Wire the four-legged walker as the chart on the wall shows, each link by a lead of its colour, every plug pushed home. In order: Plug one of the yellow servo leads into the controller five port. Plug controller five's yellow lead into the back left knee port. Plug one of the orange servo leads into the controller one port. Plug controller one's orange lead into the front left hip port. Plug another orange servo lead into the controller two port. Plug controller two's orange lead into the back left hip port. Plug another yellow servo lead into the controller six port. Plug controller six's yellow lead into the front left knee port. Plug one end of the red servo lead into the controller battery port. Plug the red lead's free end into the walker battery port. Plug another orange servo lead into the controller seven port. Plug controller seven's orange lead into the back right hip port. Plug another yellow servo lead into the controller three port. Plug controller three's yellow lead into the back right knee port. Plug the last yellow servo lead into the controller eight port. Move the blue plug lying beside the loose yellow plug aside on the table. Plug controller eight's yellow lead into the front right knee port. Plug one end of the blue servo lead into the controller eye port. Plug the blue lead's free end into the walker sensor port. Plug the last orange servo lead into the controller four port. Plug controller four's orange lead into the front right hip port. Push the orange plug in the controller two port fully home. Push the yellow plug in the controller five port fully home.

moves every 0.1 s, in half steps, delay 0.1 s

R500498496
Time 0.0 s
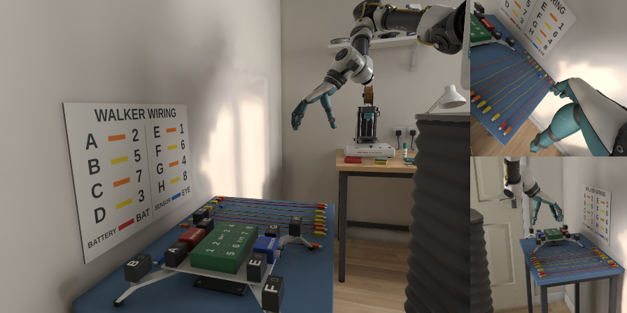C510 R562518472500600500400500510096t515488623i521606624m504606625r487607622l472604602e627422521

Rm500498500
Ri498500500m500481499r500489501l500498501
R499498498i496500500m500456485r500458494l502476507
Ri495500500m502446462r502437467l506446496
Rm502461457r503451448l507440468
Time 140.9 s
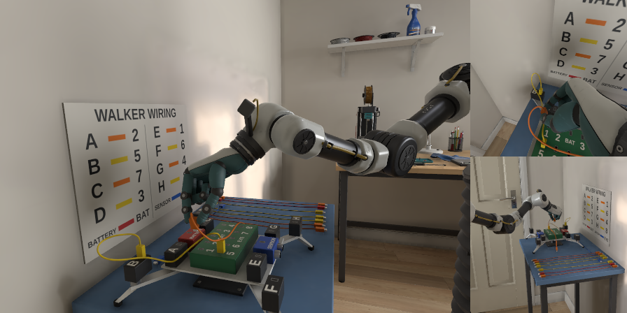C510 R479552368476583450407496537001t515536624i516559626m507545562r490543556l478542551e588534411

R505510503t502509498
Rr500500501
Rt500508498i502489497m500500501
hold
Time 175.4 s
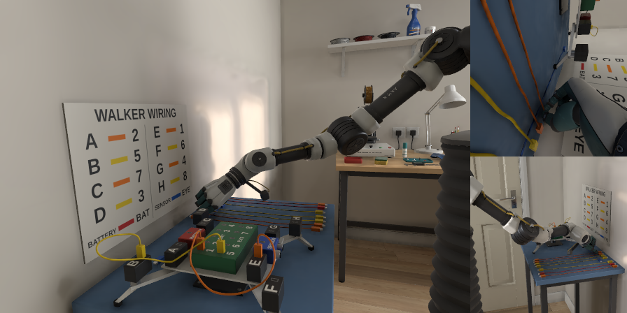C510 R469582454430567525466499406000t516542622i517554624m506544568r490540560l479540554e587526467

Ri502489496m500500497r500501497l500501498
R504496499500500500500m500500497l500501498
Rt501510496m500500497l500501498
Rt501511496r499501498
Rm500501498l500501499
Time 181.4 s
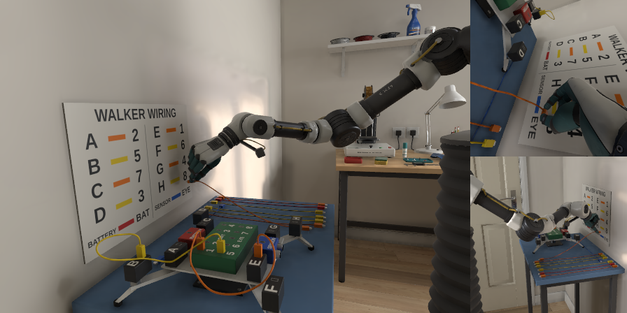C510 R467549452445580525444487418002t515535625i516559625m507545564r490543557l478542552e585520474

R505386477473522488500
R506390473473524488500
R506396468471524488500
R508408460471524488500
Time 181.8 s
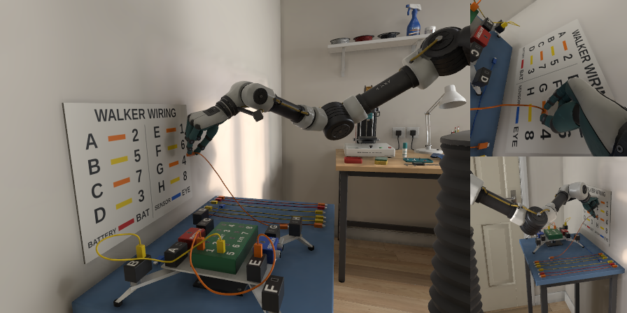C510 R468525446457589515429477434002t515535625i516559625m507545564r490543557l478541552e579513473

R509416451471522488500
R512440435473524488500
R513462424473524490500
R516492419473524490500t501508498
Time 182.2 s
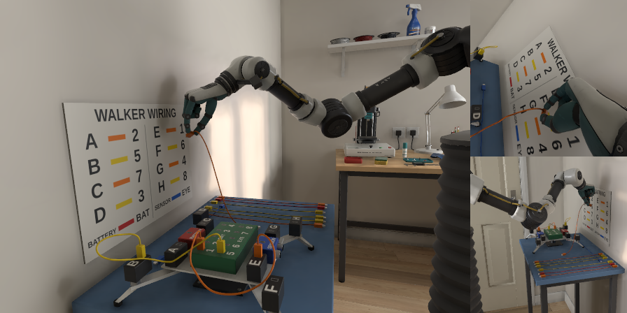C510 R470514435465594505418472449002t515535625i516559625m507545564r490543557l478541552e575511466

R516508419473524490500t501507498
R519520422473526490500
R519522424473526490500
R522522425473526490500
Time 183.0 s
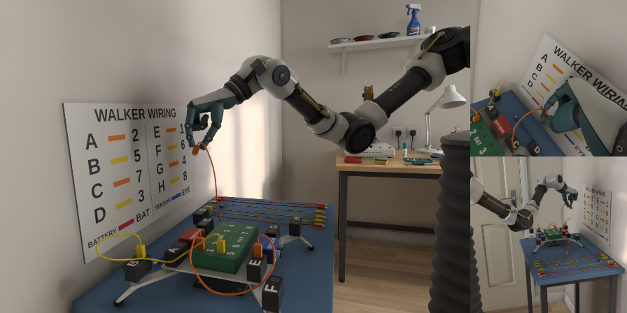C510 R478521401477595478403475495002t515535624i516559625m507545564r490543557l478541552e579521436

R529512421475526489500
R528518419475526487500
R526526420475526487500
R520546426473526488500
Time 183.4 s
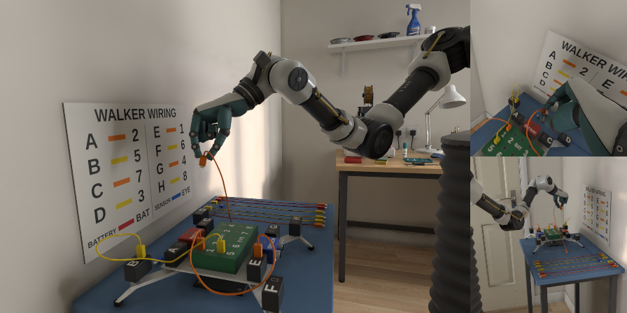C510 R483524386479592467402483514002t515535624i516559625m507545564r490543557l478541552e582523426

R511566437473526490500
R500588460475526489500
R493600477478524490500
R492596496480520492500t501507498
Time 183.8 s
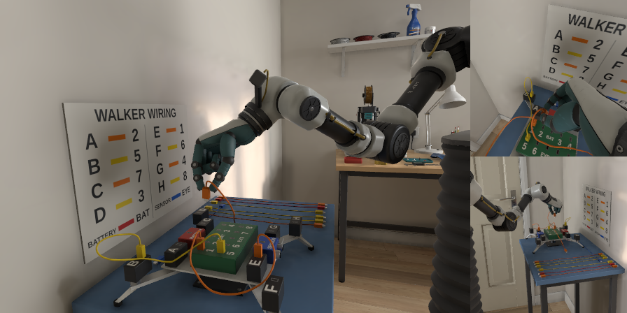C510 R484539375479587455406495534002t515535624i516559625m507545564r490543557l478541552e587525418

R497582505485514494500t501509497i501491497
R501554508491508497500t501511496i501489496m500500499l500500499
R502530506t501506498i500493498
R503510503l501500500
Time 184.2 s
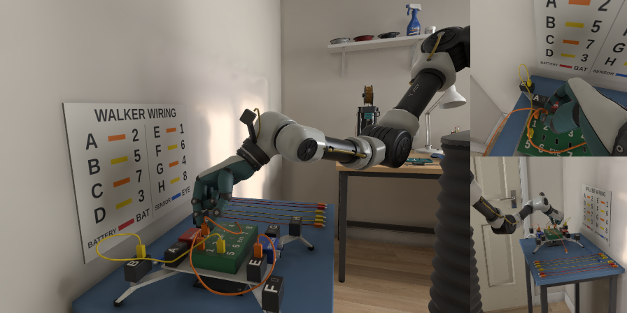C510 R482554375479583449409503542001t515536624i516559625m507545563r490543557l478542551e590528419

Rm500500501
hold
hold
R501498502500498500500
R501500504501494502500
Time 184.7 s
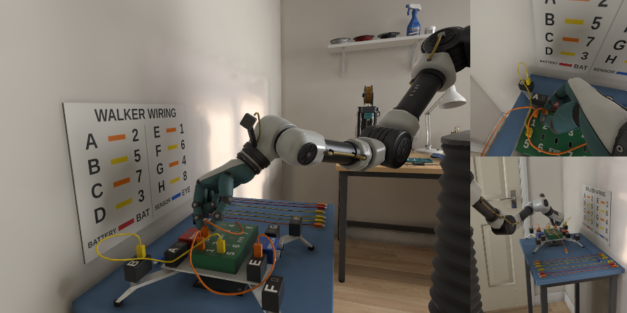C510 R482555375478583448409502542002t515535624i516559625m507545564r490543557l479541552e590528419

R502504506
R503506503
R504504505
R507502508
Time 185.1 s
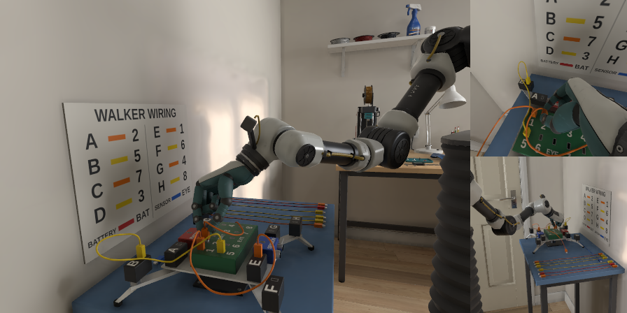C510 R482557376479583448408502540002t515535624i516559625m507545564r490543557l479541552e590529420

hold
Rt500508498i502491497
Rt500509497i502490496m500500499
Rt500511497i502488496
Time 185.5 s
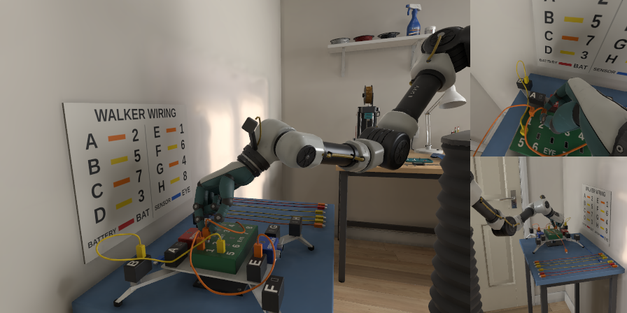C510 R483557377479583448408502540001t516535624i516559625m507545564r490543557l479541552e590529422

Rt500513496i501488496r500501499
Rt501522491i503479491r500501500
Rt503532485i506469484m500500501
R502500499500498500500t504532484i505468482
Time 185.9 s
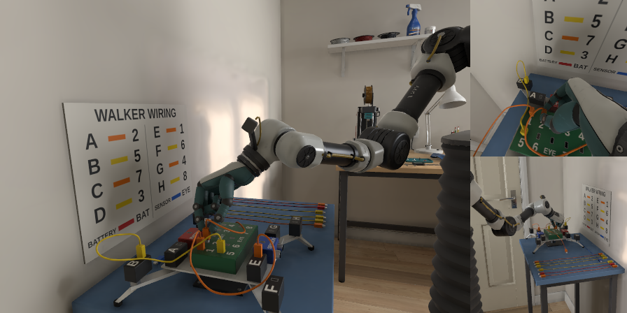C510 R483557377479583448408502540000t515537624i520558625m507545563r490543557l479541552e590529422

R503504501500492500500t506528487i502471484m500500499r500500499l500500499
R503510501500490500500t509531485i505468482
R505516503500490500500t510532484i506469483
R504520501501490497500t510533484i506470484
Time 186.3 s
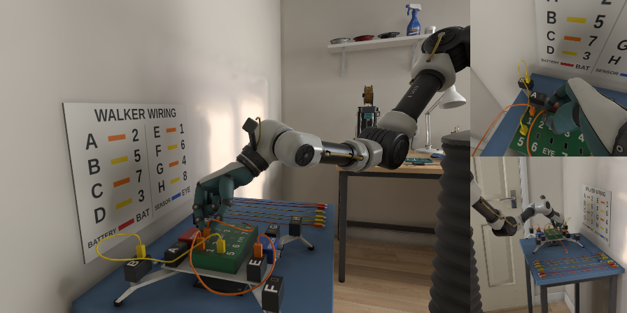C510 R483557377481582447406501535000t512536624i516557625m507545563r490543556l478542551e590529423

R504524501501492497500
R506526498501494497500
R506530498
R506532498t506534484
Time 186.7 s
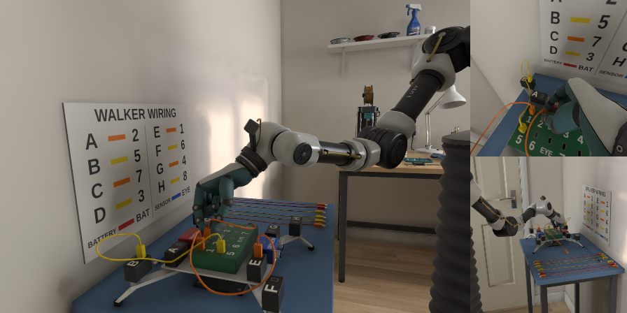C510 R483558377483582445405500531000t513536624i517557625m507545562r490543556l478542551e590529424

hold
hold
hold
hold
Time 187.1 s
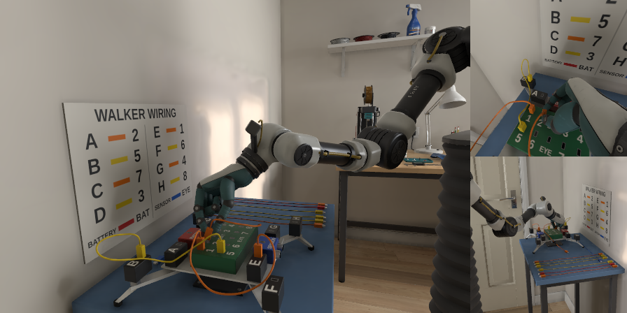C510 R483558378483582445405500530000t511535624i517555624m507545562r490543556l478542551e590530424

hold
R501520491503512497500
R503520491503524497500
R503520489501520497500
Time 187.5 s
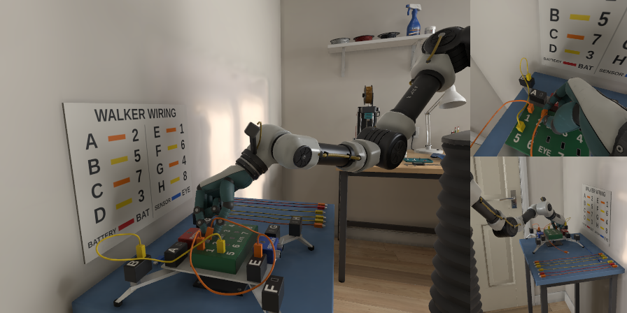C510 R483559378482582446406501533000t510534624i517554624m507545562r490543556l478542551e590530424

hold
R499522492501500496500
hold
R502522493
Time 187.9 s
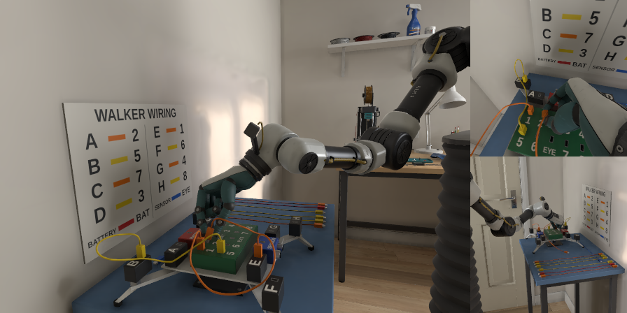C510 R483559378477582448409501541000t508535624i517554623m507545562r490543556l478542551e591530421

hold
hold
R501522491501512497500
R501522489501524497500
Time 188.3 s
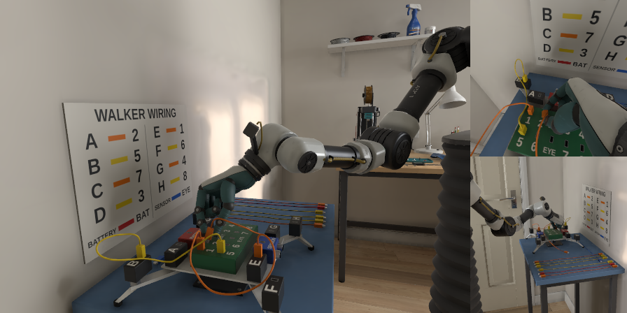C510 R483559378477582448409501541000t508535624i517553623m507545562r490543556l478542551e591529421

R500524487501520497500
hold
R500526494501500497500
R503526495501498497500
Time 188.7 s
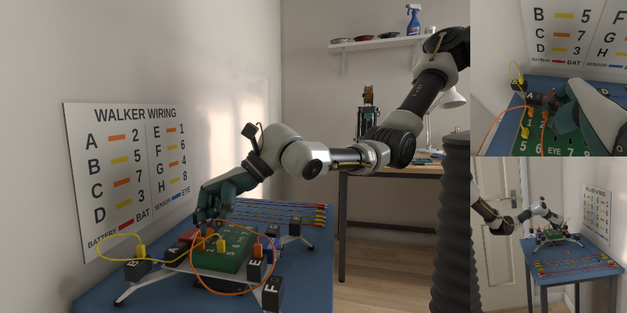C510 R482559377472582451414501551000t504536623i517552623m507545562r490543556l478542551e591529418

R503524495
hold
hold
R502510493
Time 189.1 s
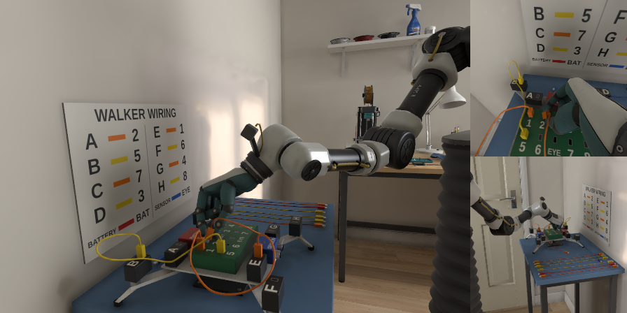C510 R482560377472582451414501550000t503536623i518551623m507545562r490543556l478542551e591529419

R500502494
R500500494
hold
Rt517533485i504477487
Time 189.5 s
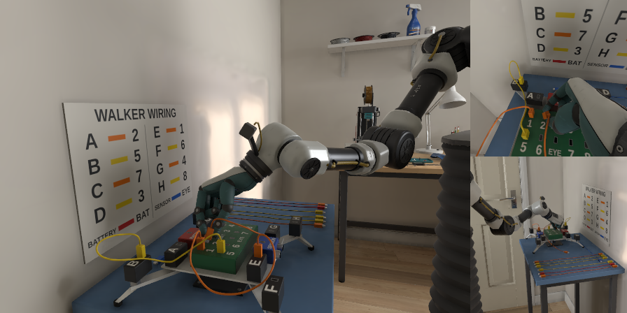C510 R482559377473583451414502550000t502537622i518551623m507545562r490543556l478542551e591529418

Rt518533485i505476486
hold
Rt520524490i503482489
Rt512508498i500500501
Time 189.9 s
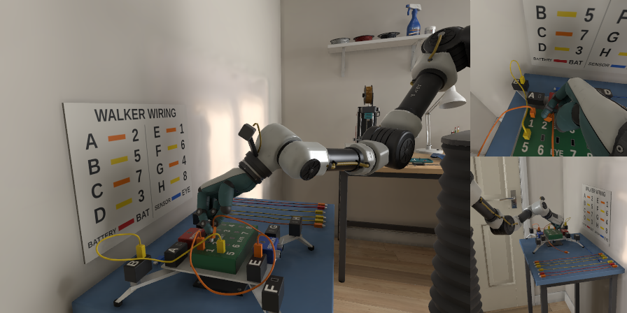C510 R482560376473583451414502550000t505556615i521533614m507546562r490543556l478542551e591529418

Rt508504500i499505504
Rt506480509i495524512m500498503r500499502l500499502
Rt505481509i496519511m499497512r500497510l501498509
Rt505484507
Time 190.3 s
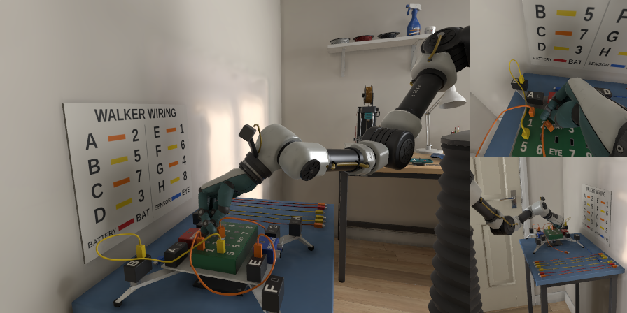C510 R482560377473583451414502550000t510555617i520535616m507546564r490543556l478541551e591529418

Rt506489505i498511506
Rt507491504i498511505
Rt507493504
Rt506494502i500506502m500500499r500500499l500500499
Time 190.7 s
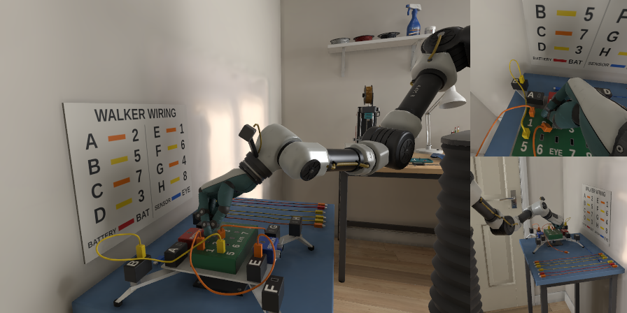C510 R482560376473583451414502550000t508550621i519541622m506543575r490540566l479539559e591529418

Rt506495502m501500497r500500497l500500498
Rl500500497
Rt505495502i500507503m500500497r500500497
Rm500500497r500501498l500501498
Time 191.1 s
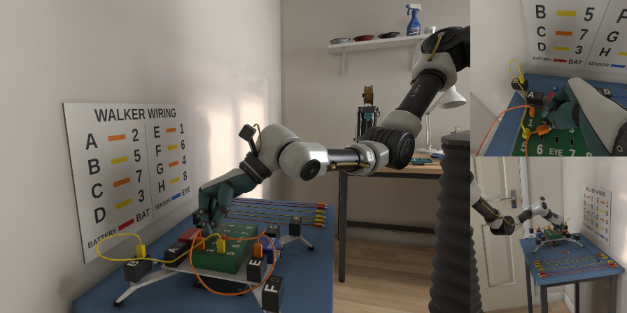C510 R482560376473583451414502550000t508550620i519540621m507544572r490540563l479539557e591529418

Rt504495502i501507503m500500497r500501498
hold
Ri501507504
Rt503495502m500500499
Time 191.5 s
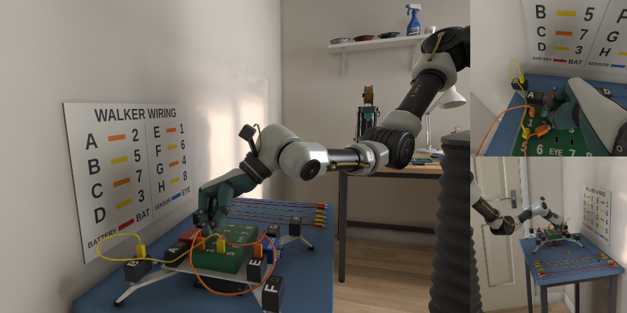C510 R482560376473583451414502550000t509549620i520541621m506544569r490541561l478540556e591529418

hold
Rt503495502i501505502
Rm500500501r500500501l501499500
Rt502496502m500500502l501499501
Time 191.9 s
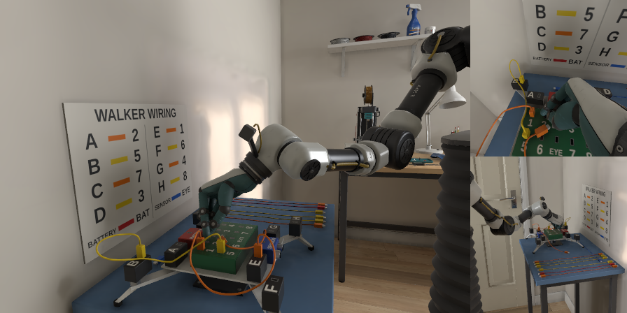C510 R482560376473583451414502550000t509548621i520544623m506544568r490541561l478540555e591529418

Rm500500502r500500501
Rr500500501l500500501
Ri501504501m500500501
Rt502497501m500500501r500500501l500500501
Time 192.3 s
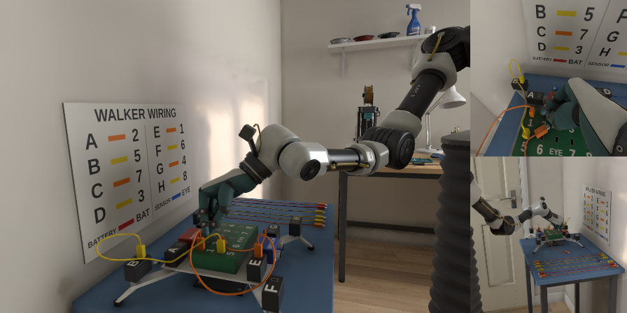C510 R482560376473583451414502550000t509547621i521545624m506544570r490541562l479540557e591529418

Rt502499500i501502501
Rm500500499r500500499l500500499
Rm500500498
Rr500500498l500500498
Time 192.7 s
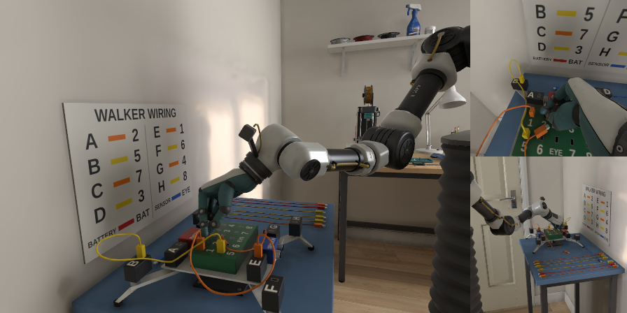C510 R482560376473583451414502550000t509547621i522546624m506544570r490541562l479540557e591529418

Rt502498501
hold
hold
Ri500502501r499500501l500500501
hold
Rm500500501
hold
hold
Rl501500500
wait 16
Rt501498501
hold
hold
hold
hold
hold
hold
hold
hold
Rr500500501
hold
hold
hold
hold
hold
Rt502499501
hold
Rt502498501m500500501
Ri500503501l500500501
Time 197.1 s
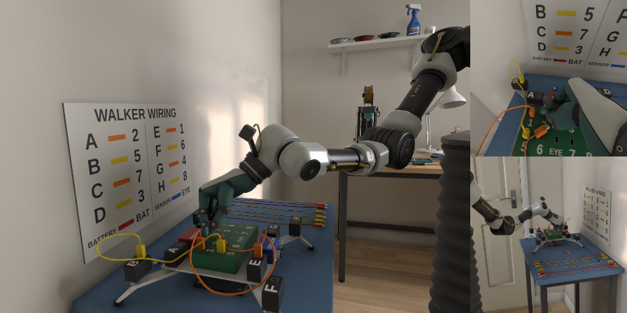C510 R482560376473583451414502550000t509546622i521546624m506544571r490541563l479540557e591529418

Rm500500501r500500501
Rm500500501
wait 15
Ri501503501
hold
Rt501498500
hold
Ri500502501
Rt502500500i501501500m500500499r500500499
Rm500500498r500500498l501500499
Rt502499501i501502501
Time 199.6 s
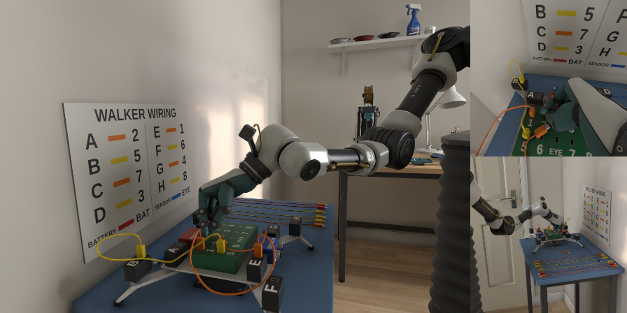C510 R482560376473583451414502550000t509546621i522546624m506544571r490541563l478540557e591529418

Rt501493502i500506503m500500501r500500501l501500500
Rt501486502i499513503m500500503r500500502l500500502
Rt501485501i498515502m500500504r500499503l500499502
Rt501490501i498515502r500500502l500500502
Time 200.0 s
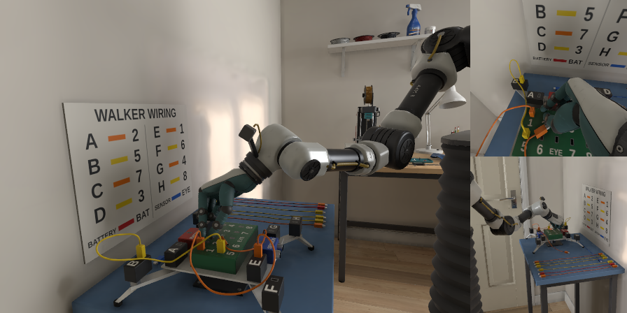C510 R482560376473583451414502550000t511534623i521555627m506544573r490540564l479539558e591529418

Rt501495501i498511500r500500502
Rt502498501i497507499l500500501
hold
Rt502500500i498501498
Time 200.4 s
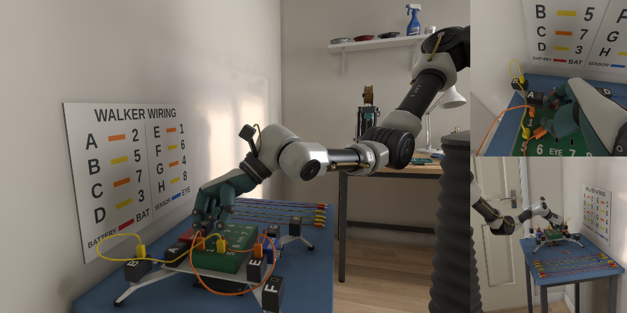C510 R482560376473583451414502550010t513529624i518565627m506544574r490540566l478539559e591529418

hold
Ri499500499
Ri499500500
R503492501
R505482503t501500501i499500500
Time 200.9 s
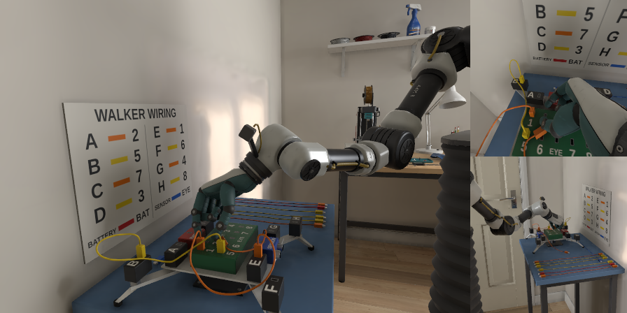C510 R482560376473583451414502550010t514529624i516565625m506544574r490540566l478539560e591529418

R509468510502498499500
R518450522510494499500
R528442533520490498500
R537448543527488498500
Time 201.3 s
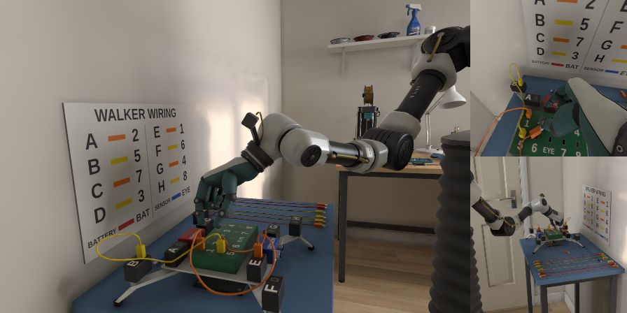C510 R484553380475585454412500548010t515529625i515564625m506544574r490540566l478539560e592530420

R545462548530486496500
R548476550530484496500
R547480548530484496500
R547484548530484496500
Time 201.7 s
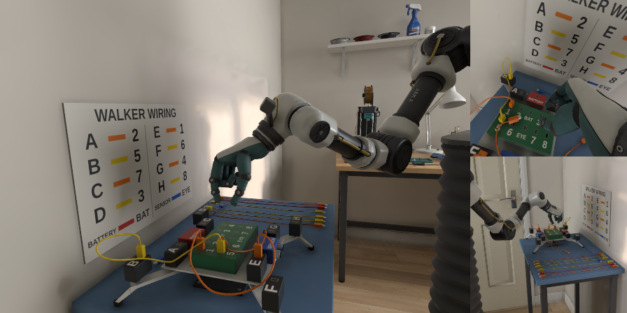C510 R493547390480593470408493538010t515529625i515565625m506544574r490540566l478539560e594533424

R552482548532484496500
R559482550532484494500
R558480548526488496500
R550480543518492496500
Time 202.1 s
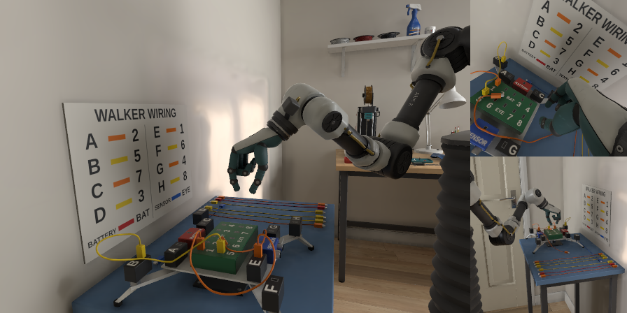C510 R503545400486598488404489526010t515529625i515565625m506544574r490540566l478539560e598537430

R535484531510496499500
R520490515504498499500
hold
hold
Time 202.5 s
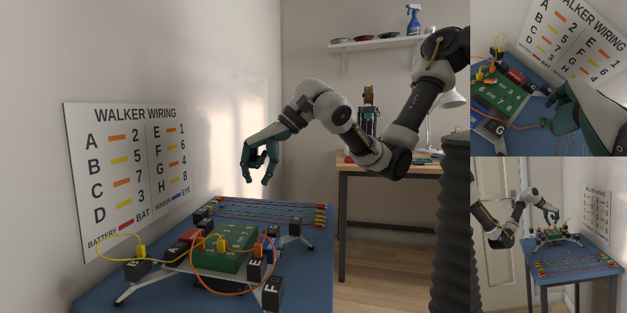C510 R509542406487599494403488523010t515529625i515565625m506544574r490540566l478539560e600540434

R502496499
hold
B502499500
B510496500
B520493501
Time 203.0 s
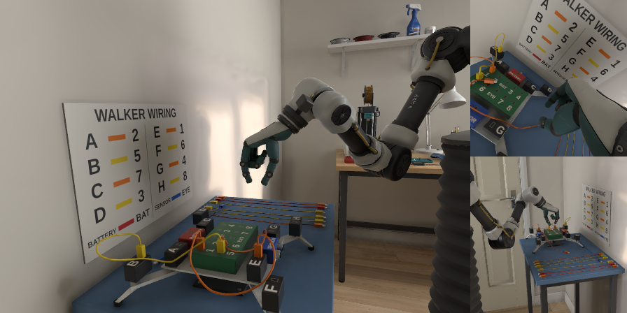C510 R509542406487599494403489523010t515529625i515565625m506544574r490540566l478539560e600540434

B528490501
B528490502
B521493501
hold
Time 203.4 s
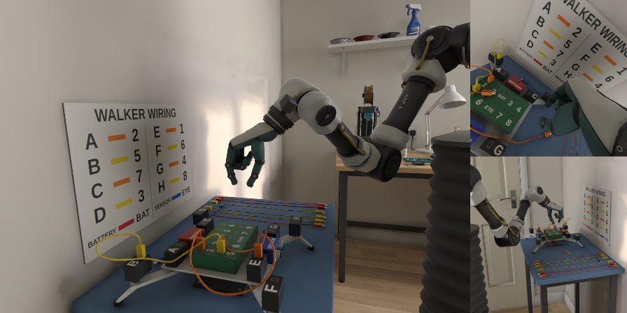C510 R499543403487599494403489523010t515529625i515565625m506544574r490540566l478539560e590540431

hold
hold
hold
hold
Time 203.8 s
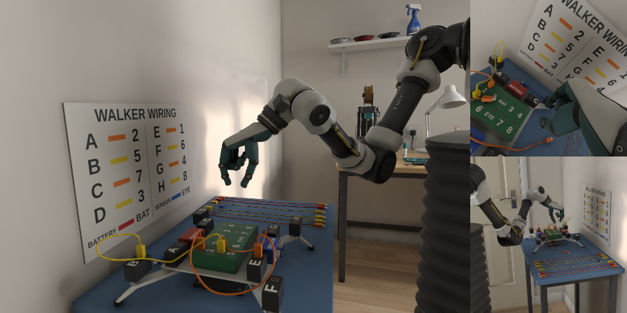C510 R498542402486599494403488523010t515529625i515565625m506544574r490540566l478539560e588540430

hold
hold
hold
hold
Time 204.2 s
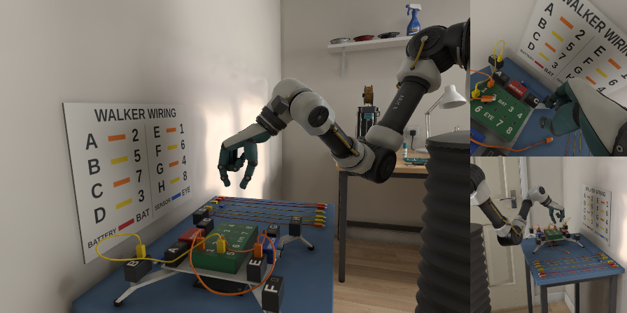C510 R497543402487599494403489523010t515529625i515565625m506544574r490540566l478539560e588540430

hold
R498496480504498501500
R493494460510496499500
R490492444518490498500
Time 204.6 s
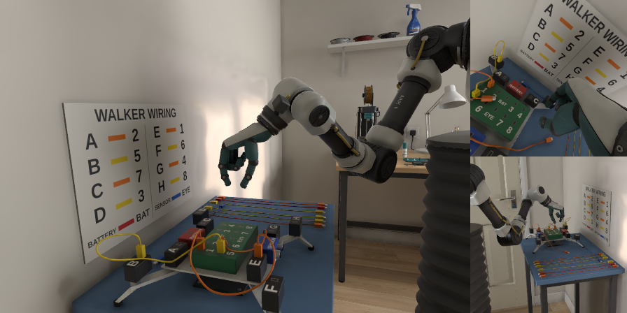C510 R496542399487599495403488522010t515529625i515565625m506544574r490540566l478539560e588539425

R493492446526486496500
R494492449532484496500
R495492453533486498500
R496494455533484498500
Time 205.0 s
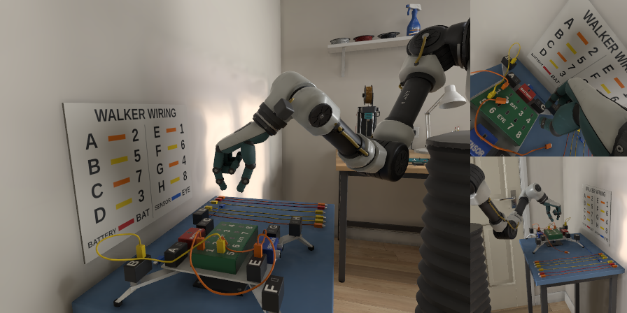C510 R494541389490599513401488510010t515529625i515565625m506544574r490540566l478539560e587533411

R497496457532484496500
R497496459532484496500
R497498459532484496500
R498500463533484498500
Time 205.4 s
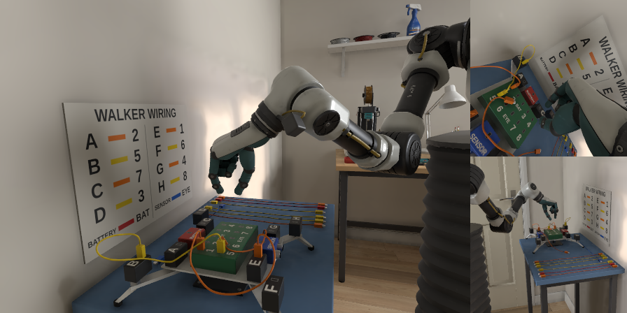C510 R493541383490594532401490498010t515529625i515565625m506544574r490540566l478539560e586529403

R498500461533482498500
R500502462530482496500
R500504462530484496500
R500508462531484498500
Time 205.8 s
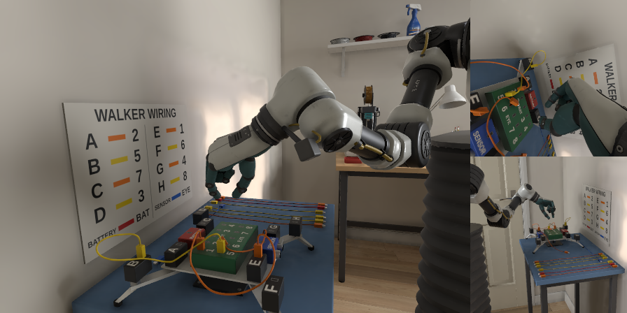C510 R492541376487585551401494485010t515529625i515565625m506544574r490540566l478539560e586524396

R500512460533482498500
R500522462532482496500
R500528466530484496500
R501532477520490498500
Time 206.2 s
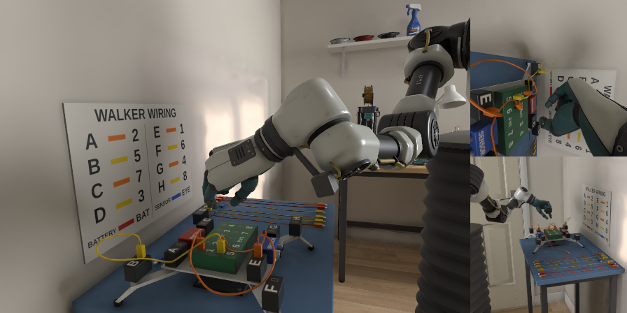C510 R491544368482572567404502473010t515529625i515565625m506544574r490540566l478539560e586518390

R502528487
R503514497
R504504501500498500500
hold
